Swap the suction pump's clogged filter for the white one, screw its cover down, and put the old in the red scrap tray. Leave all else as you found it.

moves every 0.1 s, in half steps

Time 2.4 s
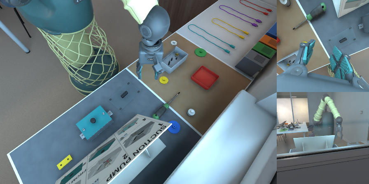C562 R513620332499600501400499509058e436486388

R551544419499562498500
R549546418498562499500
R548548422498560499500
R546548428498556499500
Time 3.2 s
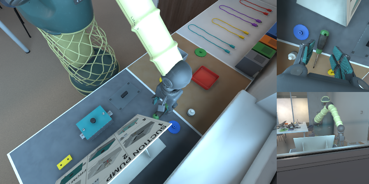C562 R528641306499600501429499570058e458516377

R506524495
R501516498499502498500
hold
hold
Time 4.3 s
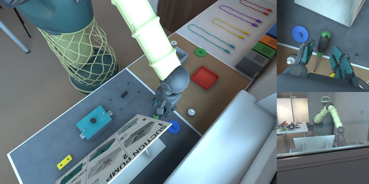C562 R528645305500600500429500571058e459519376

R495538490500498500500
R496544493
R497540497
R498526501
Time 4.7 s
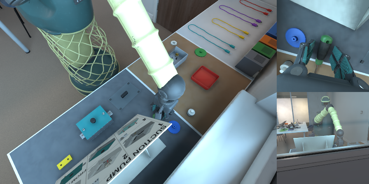C562 R527653303500600501429500570058e461524373

R499516502
hold
hold
hold
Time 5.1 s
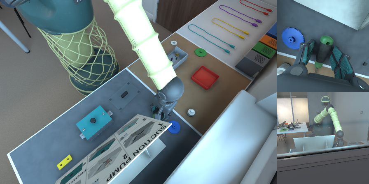C562 R527656303500600500429500570058e461525372

hold
hold
hold
R500500500500500500460
R500500500500500500460
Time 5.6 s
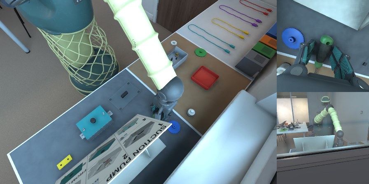C562 R527656303500600500429500570053e461525372

R500500500500500500460
R500498500500500500460
R499498502500500500490
R500498500500500500490
R500496500500500500490
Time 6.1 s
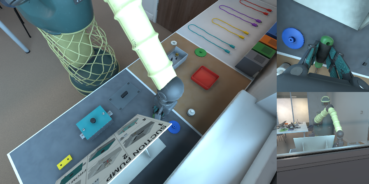C562 R527656303500600500429500570032e461525372

R500490500
R499478502
R499466502
R500452500
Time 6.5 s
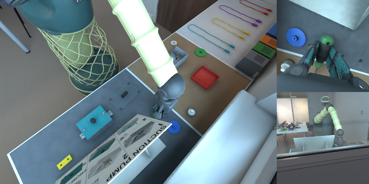C562 R527650303500600500429500570032e460522373

R500440500
R492436506499500502500
R479444517
R462452522497500503500
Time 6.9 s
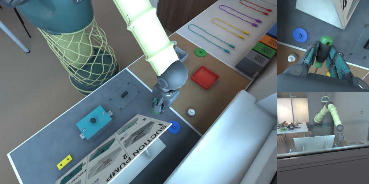C562 R524638305499600499429500570032e457514377

R447464526494500505500
R429474521494500507500
R414482510493500508500
R404486493493502508500
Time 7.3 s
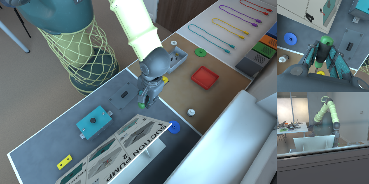C562 R507633309495600494429501570032e452502386

R400486477493502508500
R400486465493500508500
R398486456493500508500e471474492
R397486452493502510500e472478488
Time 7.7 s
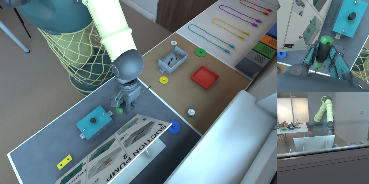C562 R485630301490599489429500571032e446495386

R402484451491502510500
R405484447491500508500
R403484445493500508500
R402486443493502508500
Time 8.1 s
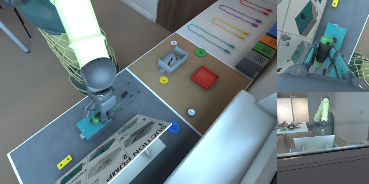C562 R464627289484597484430500571032e440492383

R404486443491502510500
R408484444491500510500
R406482444491500508500
R405484441491502508500
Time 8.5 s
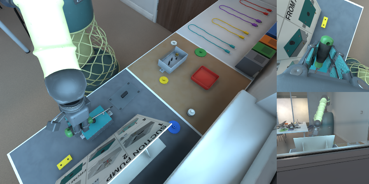C562 R443624277478595479430500572032e436490378

R405486441491500508500
R406486444491500510500
R406484444491500510500e481500472
R409488447491502508500
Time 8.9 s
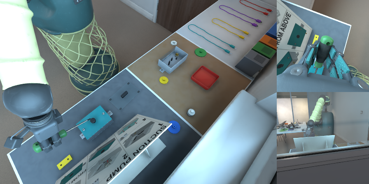C562 R423621265472592473431500572032e431490372

R418496451492502506500
R433508460494500507500
R452522472496500507500
R471538483
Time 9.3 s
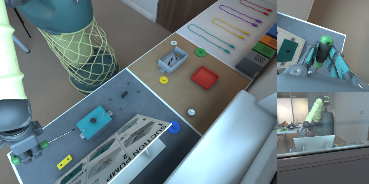C562 R409624257468590471431499573032e429492366

R485552494498500501500
R496554501
R503548505
R507534506
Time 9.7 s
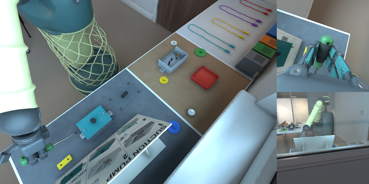C562 R409635257468590470431500573032e433499361

R507522504
R503510503
hold
hold
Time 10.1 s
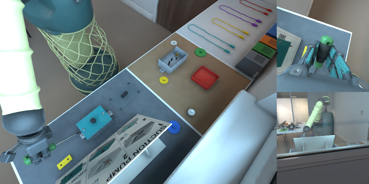C562 R409637257468590470431500572032e434501360

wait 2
R502500501
R505500504
R506498508
R508498509
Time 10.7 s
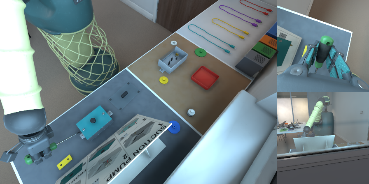C562 R410638258468590470431500572032e435501360

R510498509
R508498509
R507498510
R507500510
